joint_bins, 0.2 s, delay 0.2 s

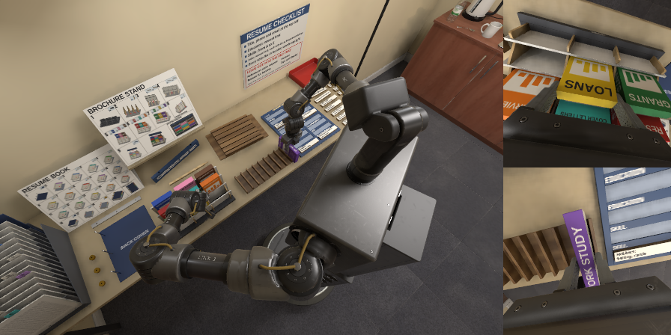R joints 74 54 -124 110 -47 -24 -19, 360 -378 87, 0 0 -100, -36 -93 0, 30. L joints 79 29 -113 96 -42 -31 128, 574 171 156, 41 -15 -90, 35 94 1, 95. Torso joints 921. Base. Camera 120 348 1184, 28 -40 -87, -85 -53 -3

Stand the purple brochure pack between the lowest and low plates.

128 128 128 128 128 128 128 0 127 128 128 127 129 128 127 254 128 128 128 128
